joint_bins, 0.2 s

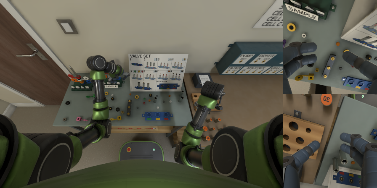R joints 20 -3 136 -29 -102 -147, 384 -390 914, 0 0 -100, -38 93 0, 38, tips 0 -28 145, 12 27 147, -12 27 147. L joints 0 17 118 42 -107 123, 554 148 953, 18 -2 -98, 24 -97 6, 43, tips 0 30 129, 12 -30 130, -12 -29 131. Torso joints 562. Base. Head 0 60. Camera 100 -1 1551, 50 0 -87, 0 -100 0

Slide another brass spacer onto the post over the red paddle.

128 128 128 128 128 128 76 128 128 128 128 128 128 128 128 128 111 122 116 124 133 123 87 128 128 128 128 128 128 128 128 128 128 128 128 128 128 128
